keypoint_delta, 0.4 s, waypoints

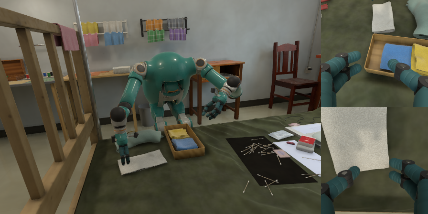R -214 524 773, 1 100 -6, 33 -6 -94, 46, tips 0 -32 145, 12 31 146, -12 31 146. L 231 374 925, -69 66 -29, -31 10 95, 42, tips 0 30 146, 12 -29 147, -12 -29 147. Base. Camera 597, -2 32 95, 100 6 0

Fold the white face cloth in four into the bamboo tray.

R501492504498501504501500495t500500500i500500500m500500500 L570497534487485509487486499t500500500i500500500m500500500
